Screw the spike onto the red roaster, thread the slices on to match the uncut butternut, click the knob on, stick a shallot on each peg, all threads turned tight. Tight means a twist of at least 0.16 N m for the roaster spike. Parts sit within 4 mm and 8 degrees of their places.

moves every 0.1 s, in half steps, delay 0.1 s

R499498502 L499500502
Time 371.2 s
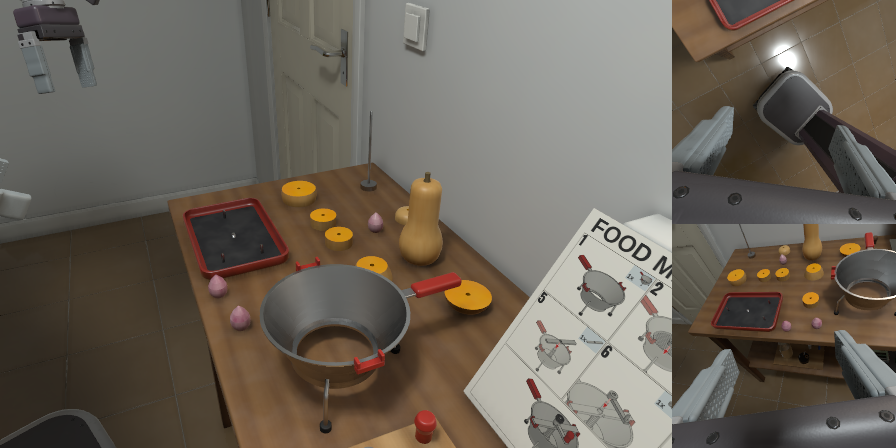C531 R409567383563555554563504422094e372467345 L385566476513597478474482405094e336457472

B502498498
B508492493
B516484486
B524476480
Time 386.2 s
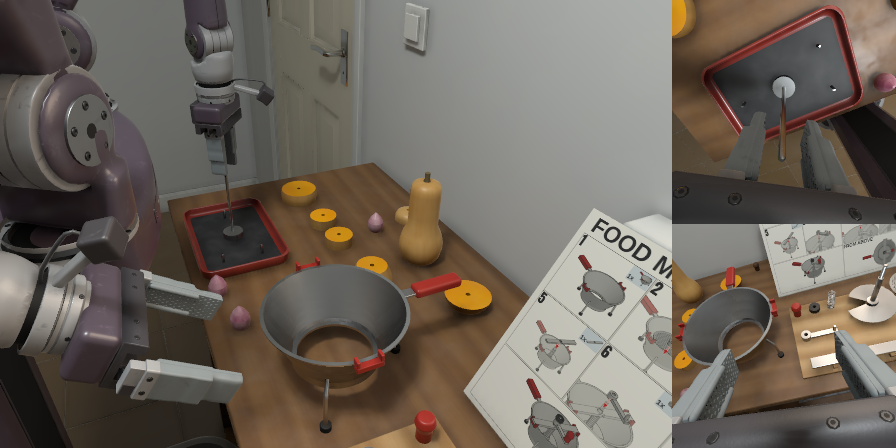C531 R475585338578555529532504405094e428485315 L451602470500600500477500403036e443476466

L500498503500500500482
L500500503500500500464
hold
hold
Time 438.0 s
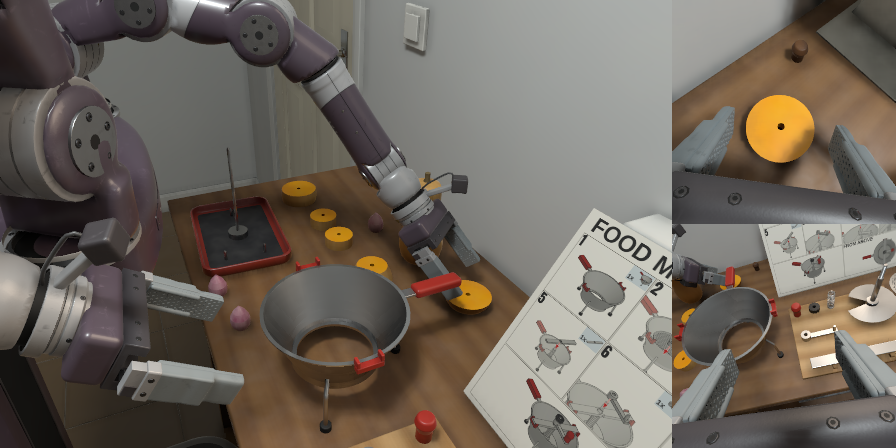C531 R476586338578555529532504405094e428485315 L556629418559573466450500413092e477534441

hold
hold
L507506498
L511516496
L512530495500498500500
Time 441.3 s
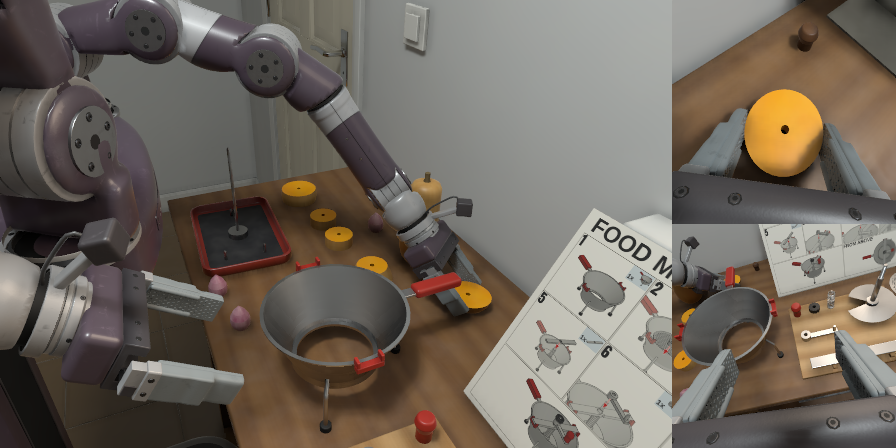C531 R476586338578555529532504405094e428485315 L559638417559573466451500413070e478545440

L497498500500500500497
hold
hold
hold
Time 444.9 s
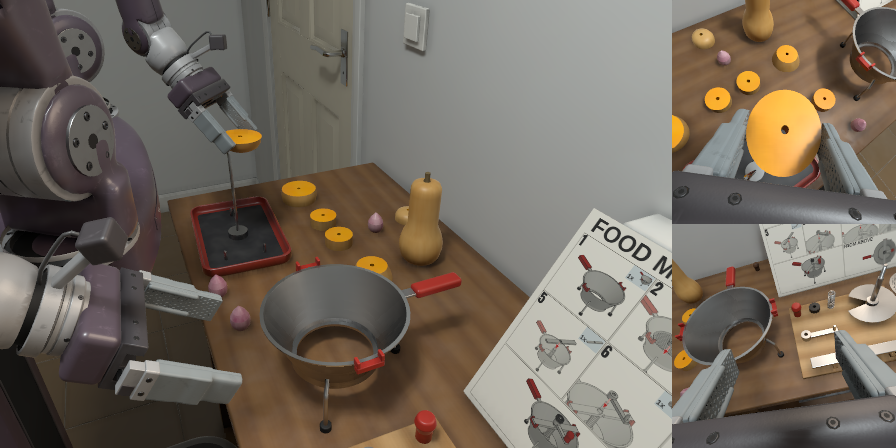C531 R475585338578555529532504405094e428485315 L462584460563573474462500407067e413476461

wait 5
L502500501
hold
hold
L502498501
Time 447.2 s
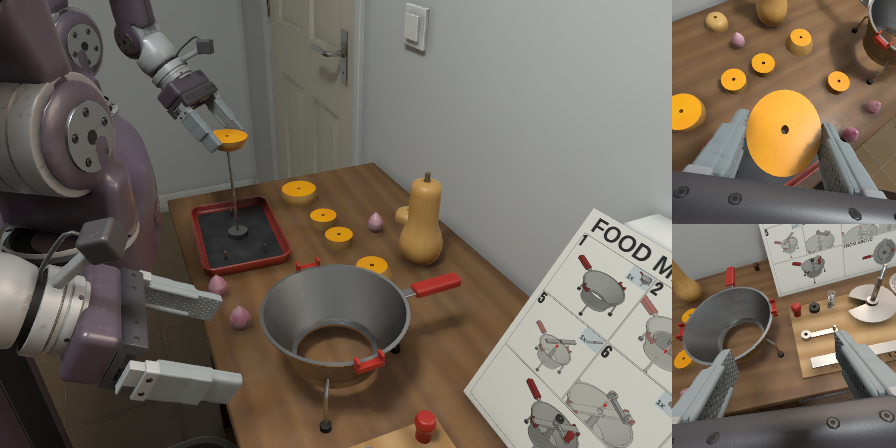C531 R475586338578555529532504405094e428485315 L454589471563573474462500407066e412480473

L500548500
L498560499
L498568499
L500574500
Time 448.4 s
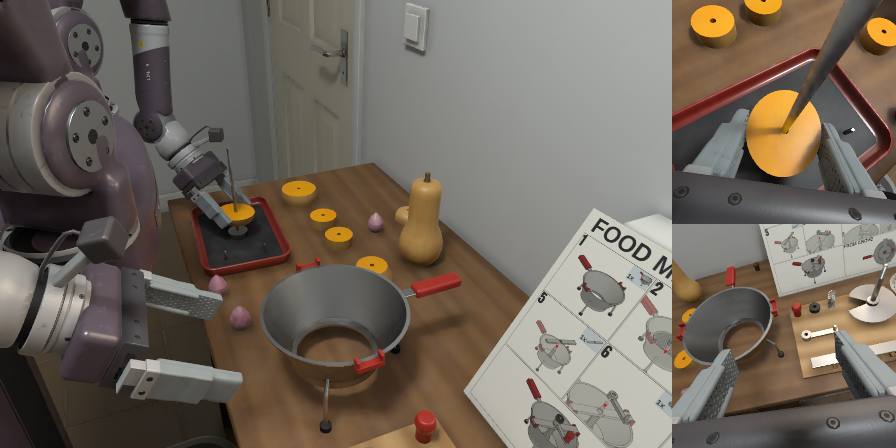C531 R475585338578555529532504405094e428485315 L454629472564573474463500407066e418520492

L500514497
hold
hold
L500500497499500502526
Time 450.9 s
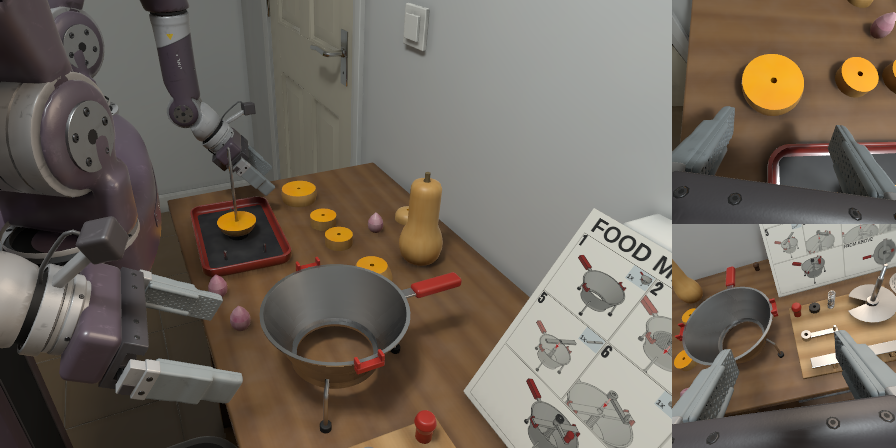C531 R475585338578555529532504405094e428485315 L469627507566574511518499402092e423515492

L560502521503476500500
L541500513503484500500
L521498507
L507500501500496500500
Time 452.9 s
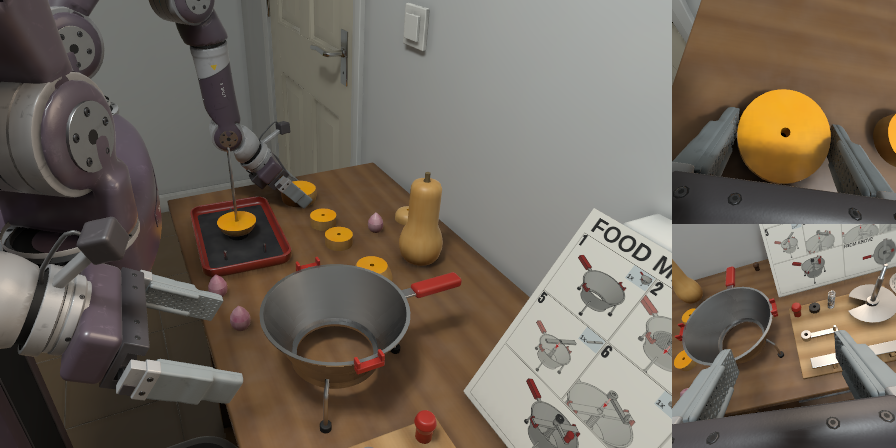C531 R475586338578555529532504405094e428485315 L484639514563574523534500406084e437529489

hold
L500498500500500500496
hold
L498498499500500500496
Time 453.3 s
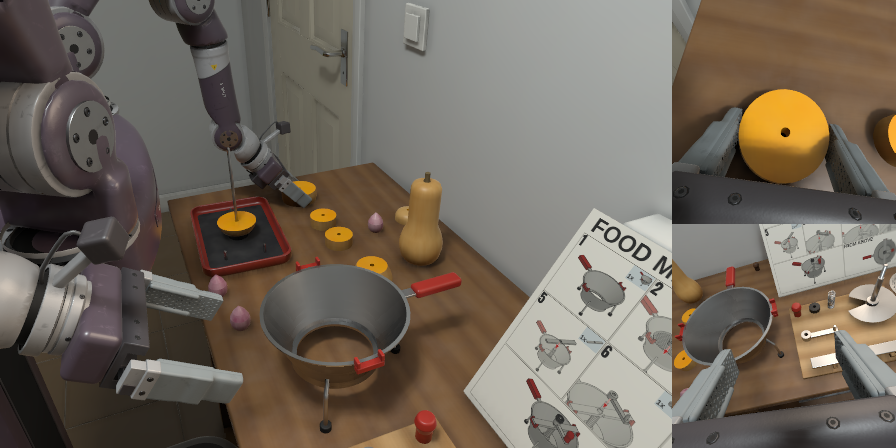C531 R475585338578555529532504405094e428485315 L484639514563574522534500406079e437529489

hold
L500498500500500500496
hold
hold
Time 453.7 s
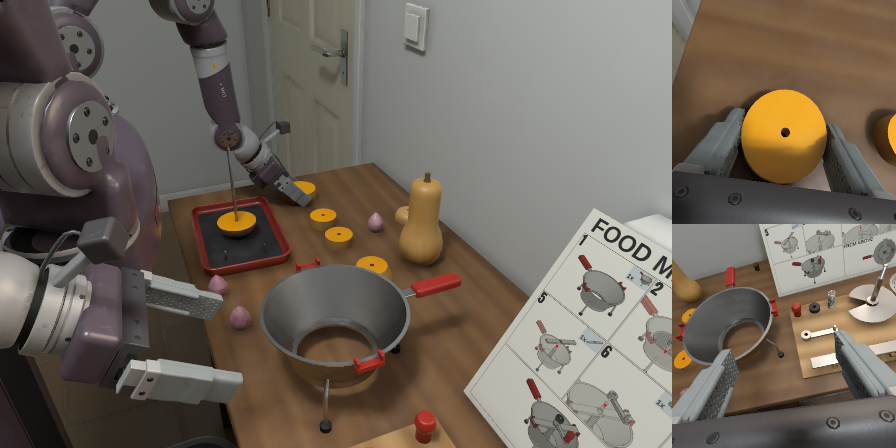C531 R475586338578555529532504405094e428485315 L484639514563574522534500406074e437529489

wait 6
L498498499
hold
hold
hold
L500498500500500500497
L500498500500500500496
L498498499500500500509
L498500499500500500497
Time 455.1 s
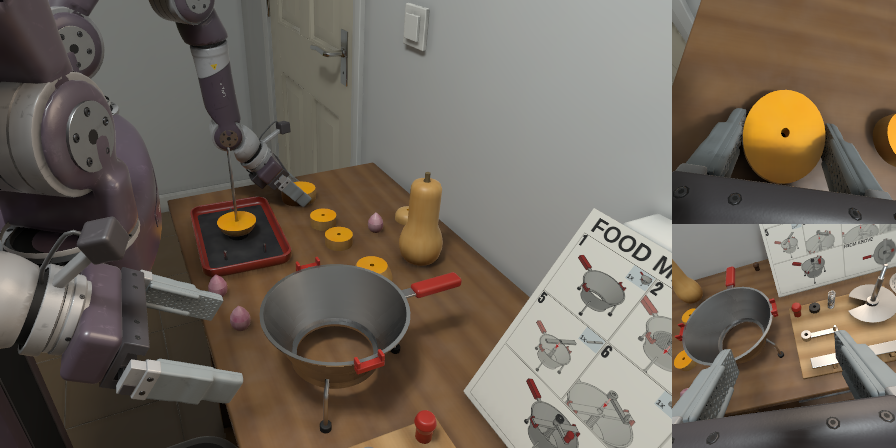C531 R475585338578555529532504405094e428485315 L484639513563575522534500406072e437529489

hold
hold
hold
hold
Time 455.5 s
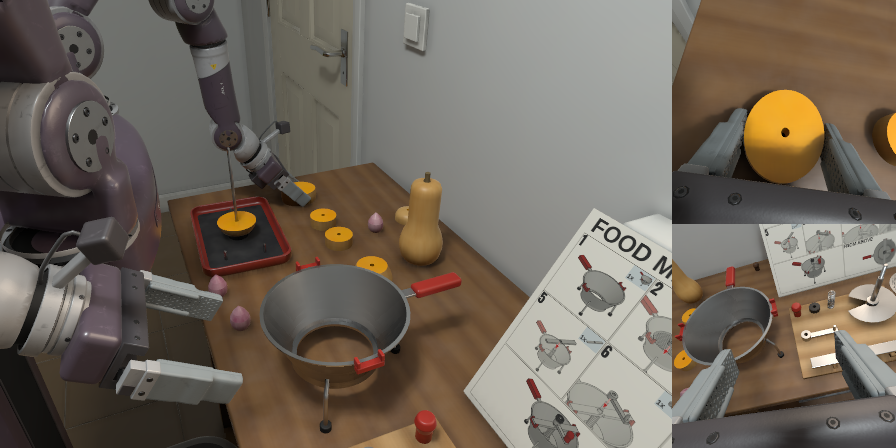C531 R475586338578555529532504405094e428485315 L484639513563575522534500406070e437529488

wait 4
L500490497
L501476496
L503458490501504498500
L504442480501508498500
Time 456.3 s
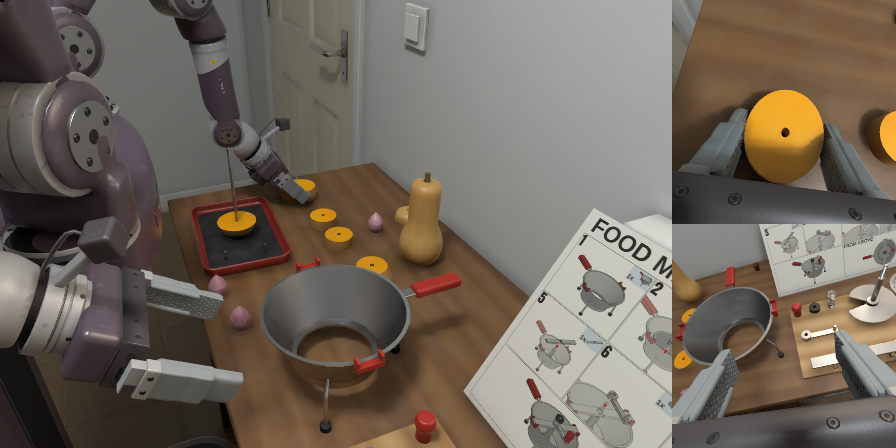C531 R475586338578555529532504405094e428486315 L484637513563575522534500406070e437527488

L504428464500512500500
L504418451500518500500
L500412440498522499500
L492412434498524499500
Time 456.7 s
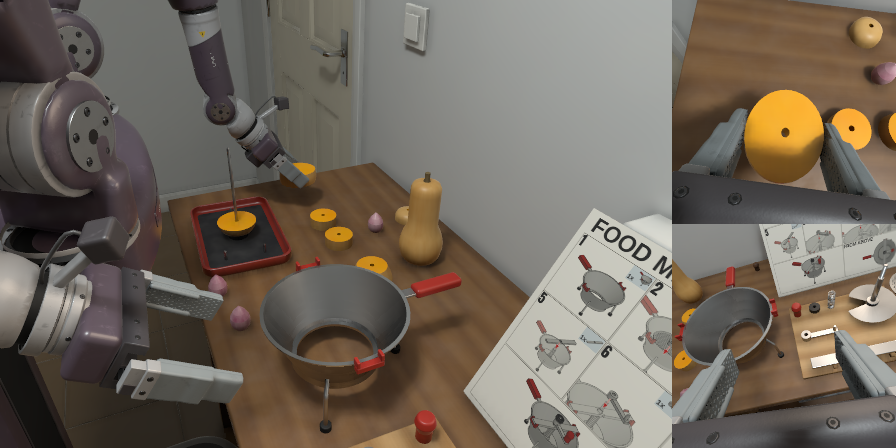C531 R475586338578555529532504405094e428486315 L484621504565575516524501403070e435514483

L485414430500524500500
L480418429500524500500
L476420428498522499500
L473422429498524499500
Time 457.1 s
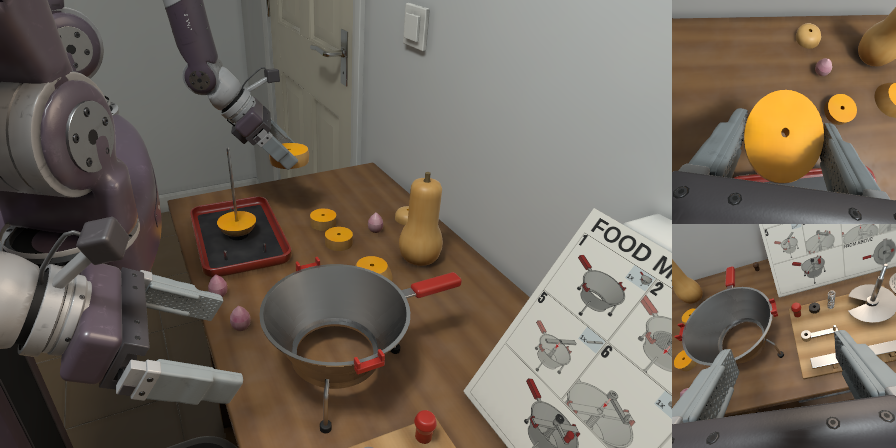C531 R475586338578555529532504405094e428486315 L481604490566575506508501400070e429497474

L469424428498524499500
L465428430498524499500
L461440431498522499500
L460456436500520500500
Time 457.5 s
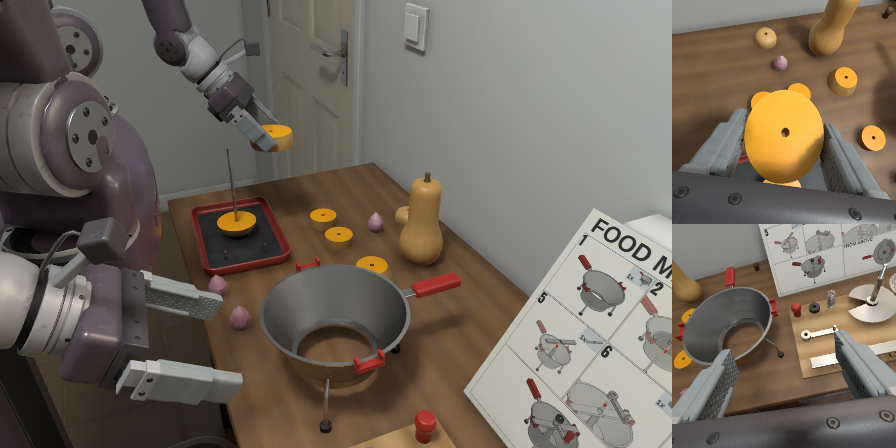C531 R475586338578555529532504405094e428486315 L473588475567574495492501400070e419482463

L457474442499518502500
L457488452497516500500
L466498466498512499500
L477502478498508499500
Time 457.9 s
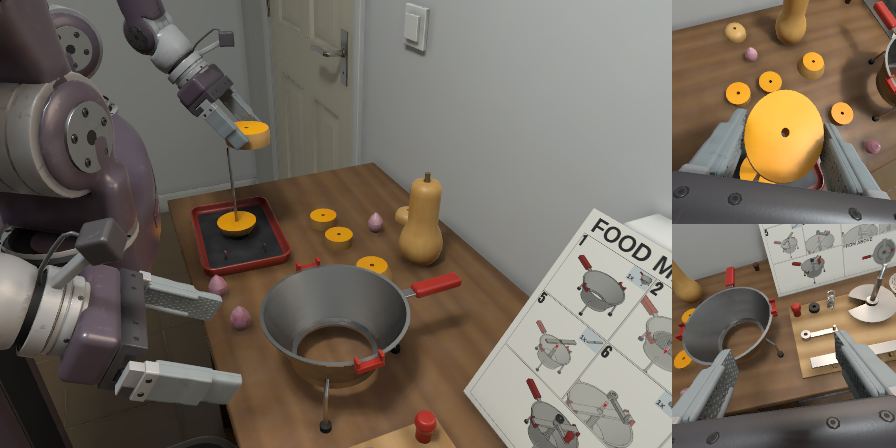C531 R475586337578555529532504405094e428485315 L464584464566574488481500402070e412475457

L489502488
hold
hold
hold
hold
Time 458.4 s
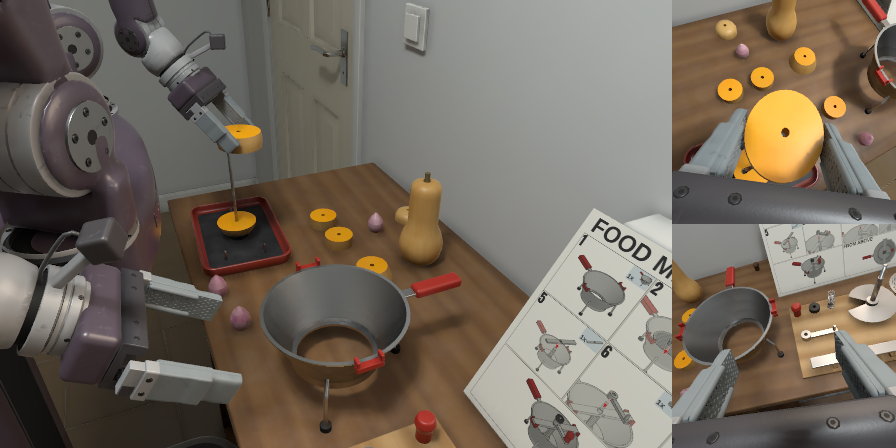C531 R475586338578555529532504405094e428485315 L462584462565574486479500402070e412475457

hold
L500500503
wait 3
L494500511e503500513
Re501500498 L486500520e505496525
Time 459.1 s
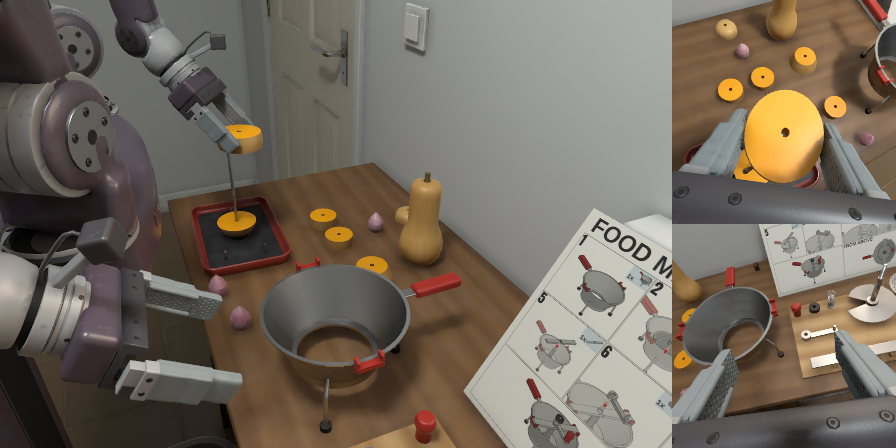C531 R475586338578555529532504405094e428485315 L462584462565574486479500402070e412475458

L476500532
L470502540
L471504538
L477506528
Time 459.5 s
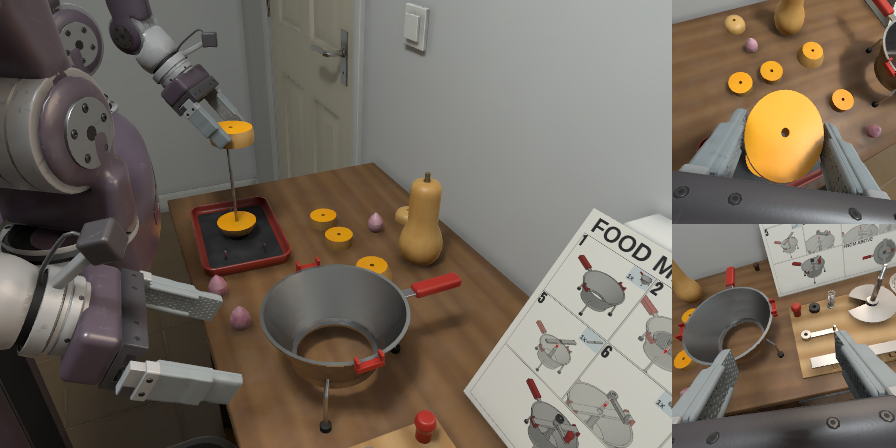C531 R475586338578555529532504405094e428486315 L457585469566574485479500402070e412475464

L489510514
L496516505
Re502500501 L500518503e509514520
L500518500e509514520
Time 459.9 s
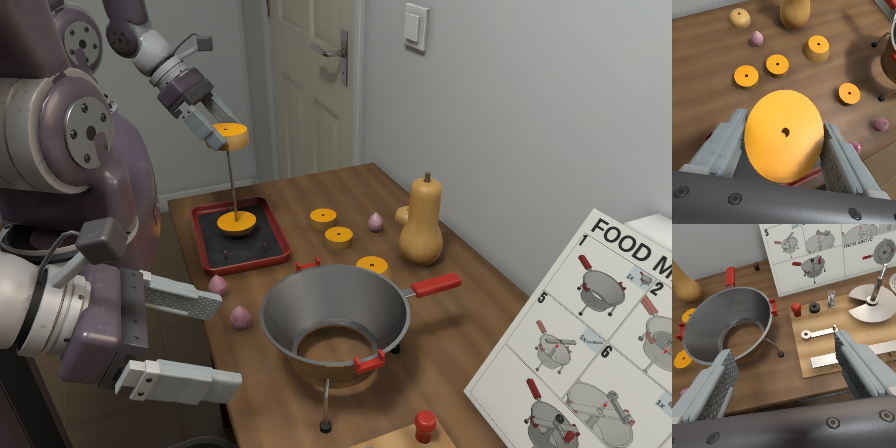C531 R475586338578555529532504405094e428486315 L454588471566574486479500402070e411477469

L500520500
L500526500
L499534502
L500544500
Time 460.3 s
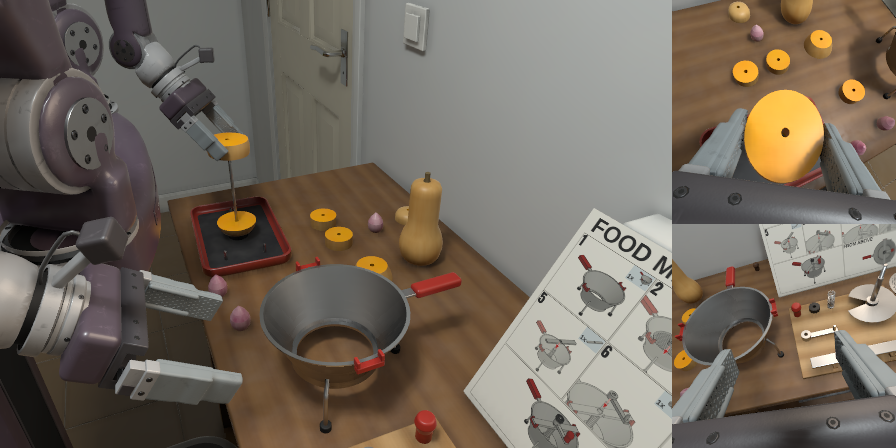C531 R475585338578555529532504405094e428485315 L455593471566574486479500402070e413481473

L498558499
L498568499
L499572502
L499572502
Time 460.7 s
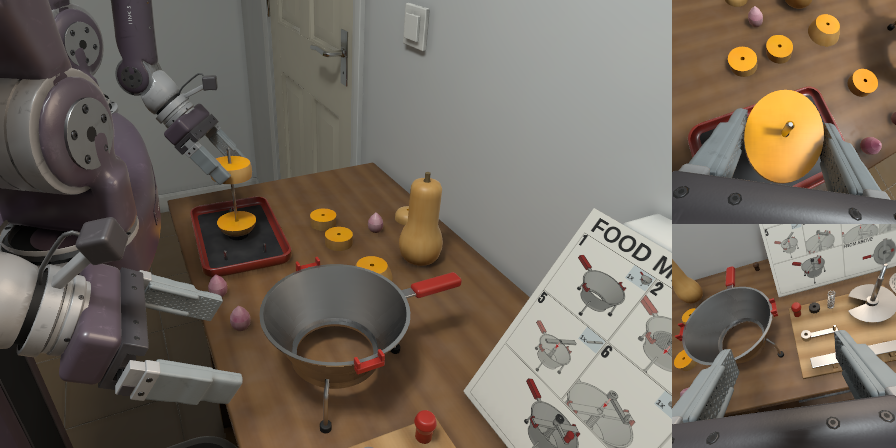C531 R475585338578555529532504405094e428485315 L455606471566574486479500402070e416492480

L498574499
L498572499
L498564499
L498552499
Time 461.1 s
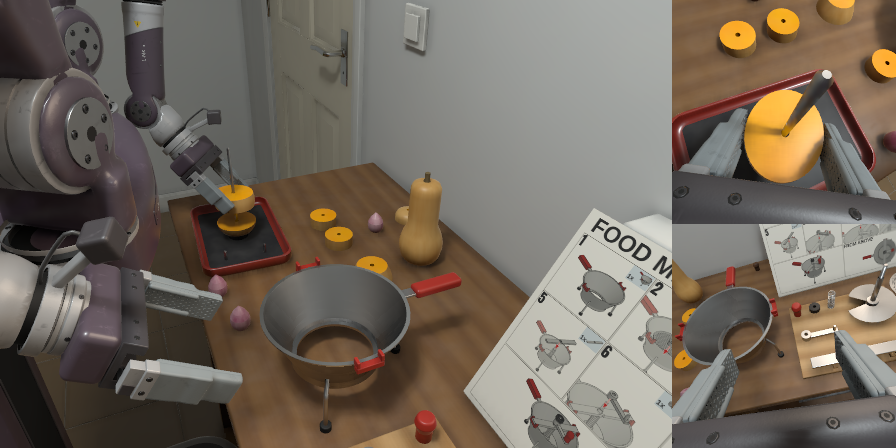C531 R475585338578555529532504405094e428485315 L455621472566574486479500402070e419509487

L498536499
L498524499
L498512499
hold
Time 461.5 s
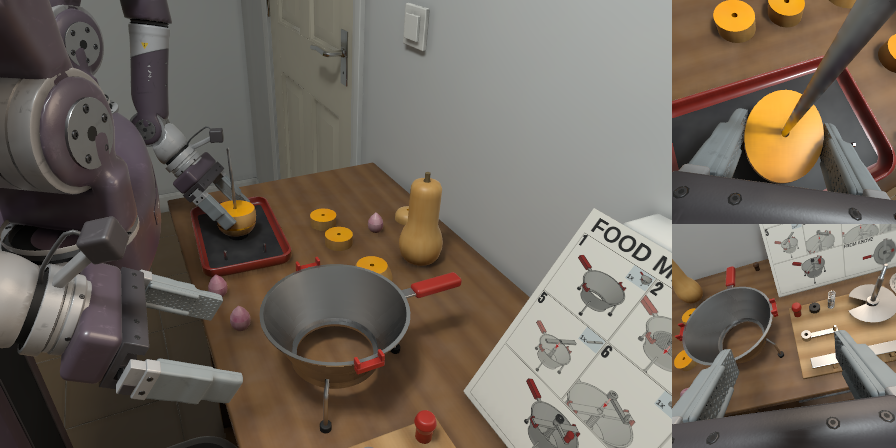C531 R475585338578555529532504405094e428485315 L455629472566574486479500402070e420518489

hold
L498500499499500502524
hold
hold
hold
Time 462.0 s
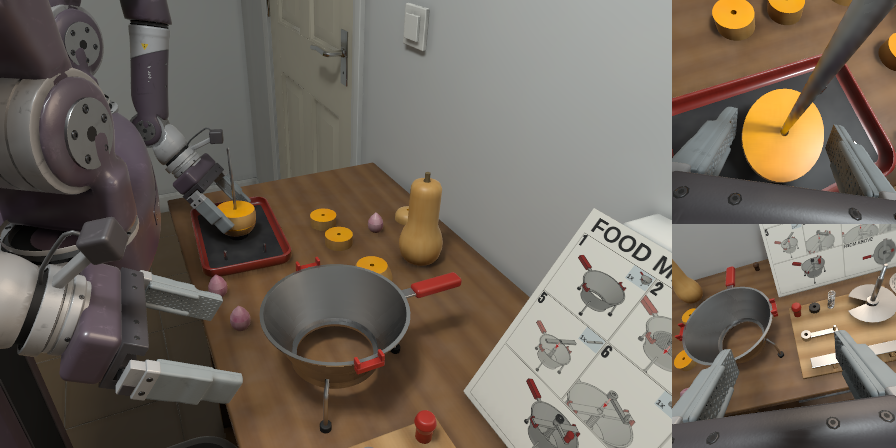C531 R475586338578555529532504405094e428485315 L454629471566574486479500402094e420518489

hold
hold
L497484503
L495464506
L497438510502502501500
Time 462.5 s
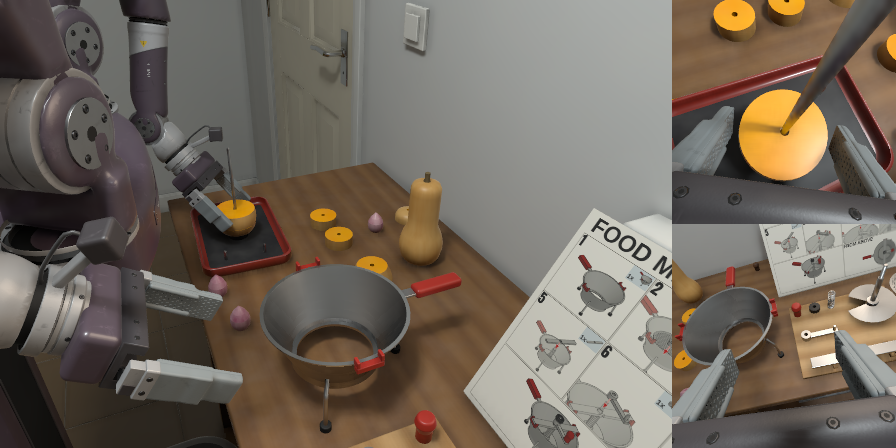C531 R475585338578555529532504405094e428485315 L454627472565574486479500402094e419517489

L504416511500504503500
L522400505502506504500
L539400491502506504500
L555410471501506506500
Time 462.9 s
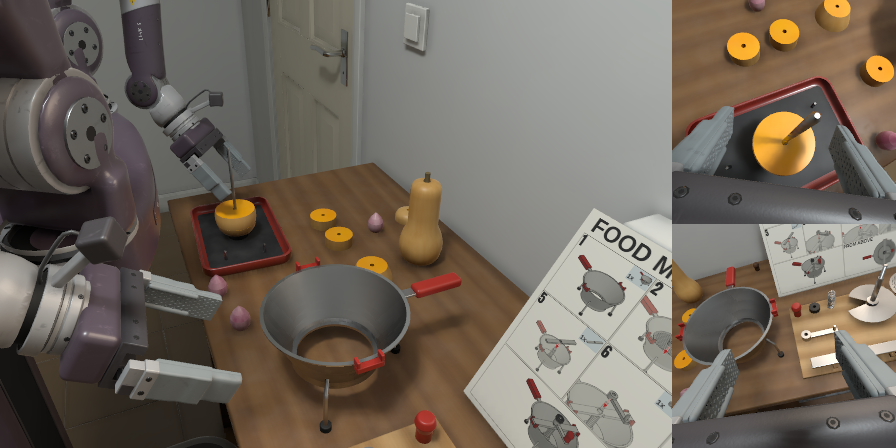C531 R475585338578555529532504405094e428486315 L456609473563576485476501403094e418499483

L565424453501506506497
L572450440502506504500
L576476436500508503500
L581508440499508504500
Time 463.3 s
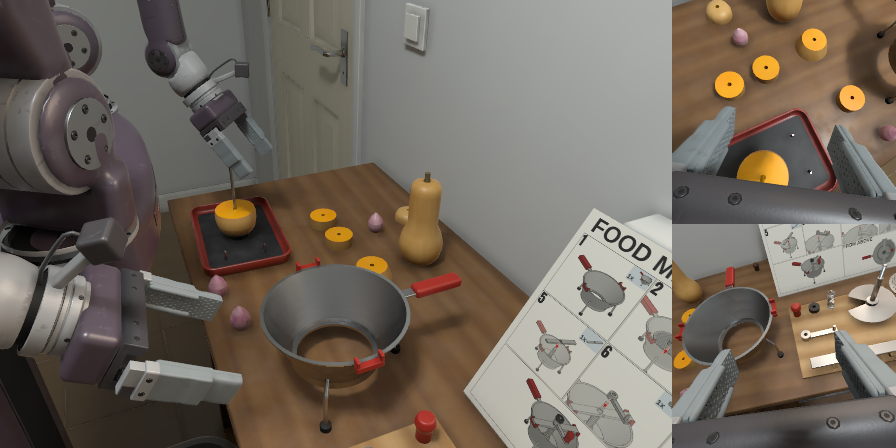C531 R475586337578555529532504405094e428485315 L469596463559579484473501404091e424483466

Re502500501 L585534451499506504500e579528477
L587554463502506504500
L590564473502506504500
L588566474502506504500
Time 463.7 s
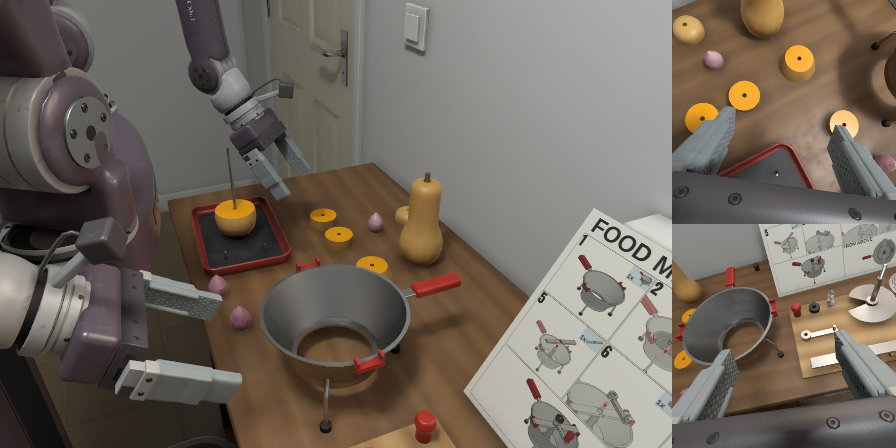C531 R475585338578555529532504405094e428485315 L487604453555582482468501405091e438488459

L585566472502506504500
L585564463502506504500
L583562459501506506500
L579558454502506504500
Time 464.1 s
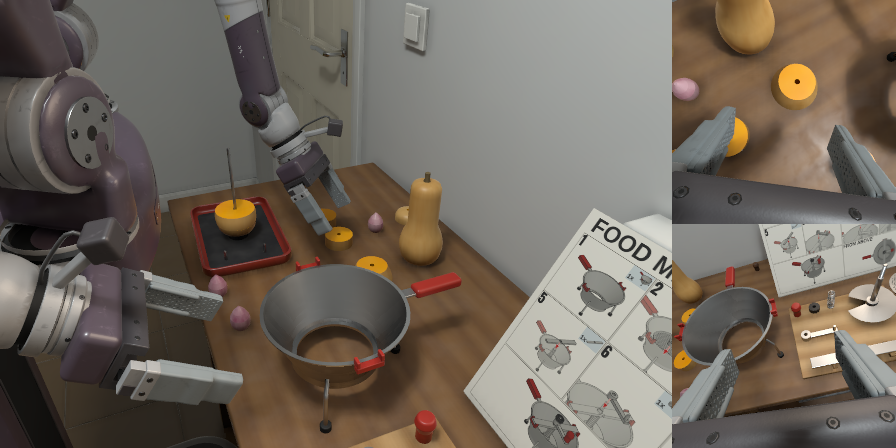C531 R475586338578555529532504405094e428485315 L505618447551584481464500407091e454502455

L571552455502506504500
L552538462
L534524474500502500500
L516510487
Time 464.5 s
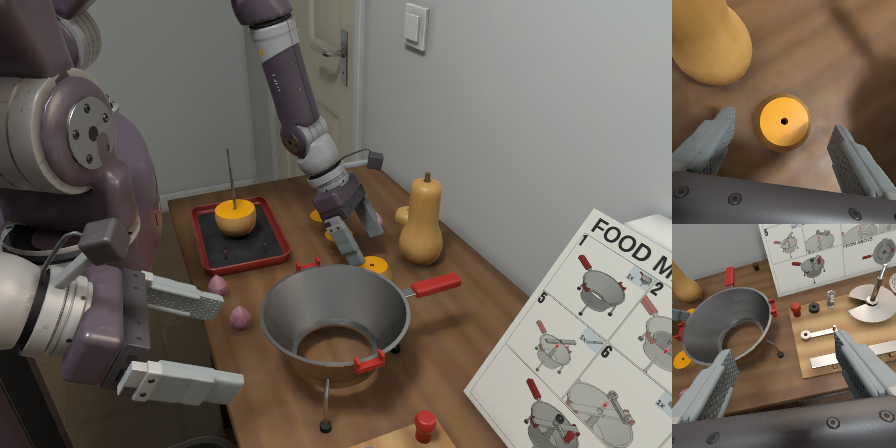C531 R476586337578555529532504405094e428485315 L518628438547586480461500408091e464513449

hold
L500498500500500500500
hold
L499500502
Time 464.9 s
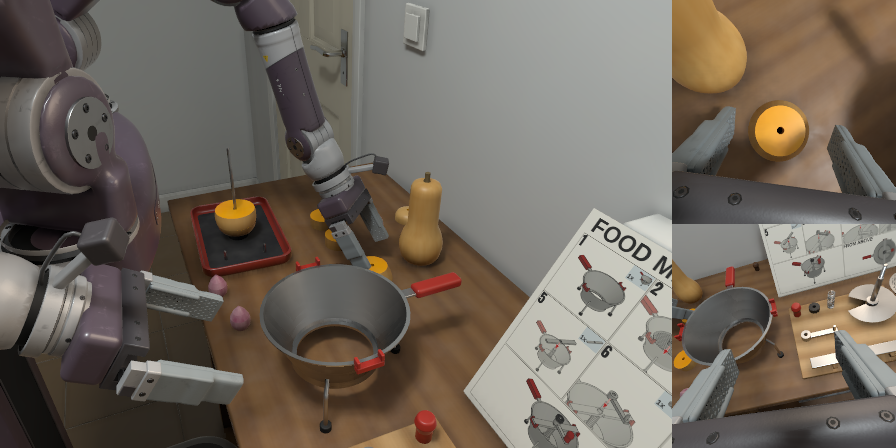C531 R475586338578555529532504405094e428485315 L520628437547586480460500408091e466515448

hold
hold
L497498500
hold
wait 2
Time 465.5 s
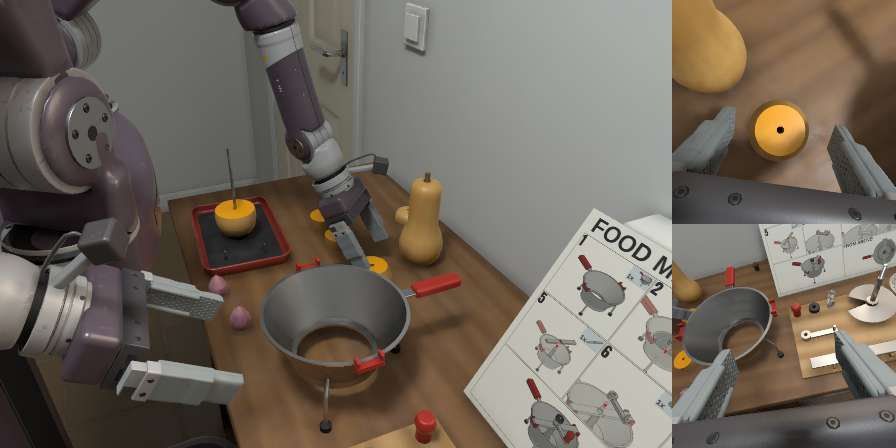C531 R476586338578555529532504405094e428485315 L519628437547586480460500408091e466515448

L506508499
L510520498
L510534498
L507544498
L503542500
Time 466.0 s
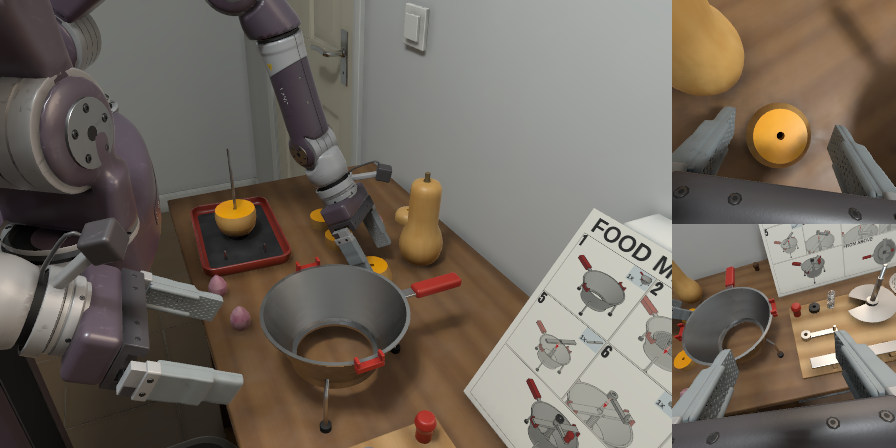C531 R475586338578555529532504405094e428485315 L521631437547586480460500408091e467519447

L499530502
L499514502
hold
hold
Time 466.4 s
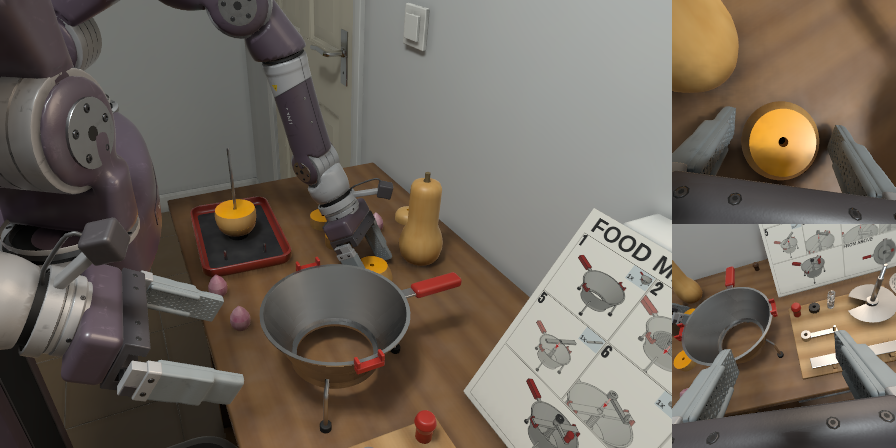C531 R476586338578555529532504405094e428485315 L522639436547586480460500408091e468526447

L499498502500500500496
hold
L499500502500500500496
hold
